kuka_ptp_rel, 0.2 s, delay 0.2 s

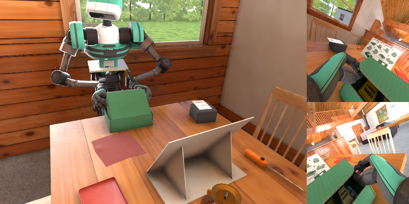R joints 25 28 -50 108 -47 -70 148, 573 -106 105, 87 34 -36, 42 -88 20, 0, tips 14 38 124, 26 56 127, 6 51 125, -10 43 56, -22 42 51. L joints 48 37 -77 109 -34 -85 162, 569 105 105, 88 -32 -36, -40 -89 -19, 4, tips 14 -38 125, 24 -60 127, 6 -54 126, -10 -43 56, -22 -41 51. Torso joints 222. Base. Camera 1580 -227 607, -84 33 -44, 35 94 4

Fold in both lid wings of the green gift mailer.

R: GRIP(0.0)
R: SET_thumb({thumb_x 4.2, thumb_y 0.3, thumb_z 1.2})
R: SET_middle({middle_x -0.8, middle_y -6.1, middle_z -3.9})
L: PTP_REL {A1 -0.41, A2 0.41, A3 -0.08, A4 1.03, A5 -0.32, A6 -0.60, A7 -0.13}
L: GRIP(17.2)
L: SET_thumb({thumb_x 0.7, thumb_y 7.9, thumb_z -0.1})
L: SET_index({index_x -0.3, index_y -5.7, index_z -1.1})
L: SET_middle({middle_x 0.0, middle_y -6.4, middle_z 0.5})
L: SET_ring({ring_x 0.1, ring_y 2.3, ring_z 2.4})
L: SET_little({little_x -0.6, little_y 0.5, little_z 1.6})
